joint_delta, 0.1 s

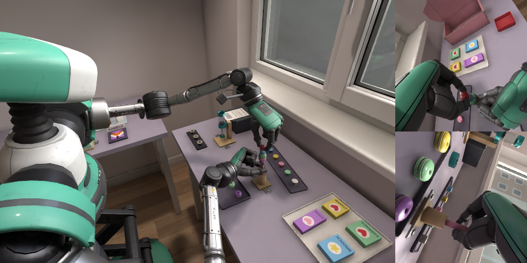R joints 64 38 -74 111 -10 -51 -3, 620 -43 79, 89 -31 -34, 33 94 1, 0, tips 16 35 124, 16 55 125, 6 45 63, -10 43 56, -22 42 51. L joints 87 12 -52 67 77 -80 -26, 617 -42 174, 0 0 -100, -31 95 0, 4, tips 14 -33 124, 17 -59 126, 6 -44 65, -10 -40 58, -22 -41 53. Torso joints 166. Base. Camera 289 -452 603, 24 78 -57, 93 -36 -11

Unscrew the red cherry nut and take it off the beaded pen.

R500499500501500498500501t503517494i502487495m500500500r500500500l500500500 L499501500502500499500502t498503500i503497500m500500504r500501504l500501502 B500500500
